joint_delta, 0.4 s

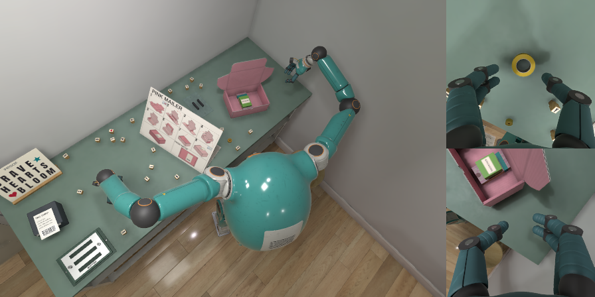R joints 94 81 -49 81 102 -88 49, 595 -340 1016, 23 27 -94, 91 -41 11, 40, tips 0 -29 145, 12 28 147, -12 28 146. L joints 80 138 -101 103 -64 53 -51, 198 663 862, 1 4 -100, 91 -41 0, 71, tips 0 45 146, 12 -44 147, -12 -44 147. Torso joints 410. Base. Camera -193 411 2133, 36 -22 -91, -27 -95 12

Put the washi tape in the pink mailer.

R500500500500500500500501t500500500i500501500m500500500 L495477486495494472509500t500501500i500500500m500500500 B500500500
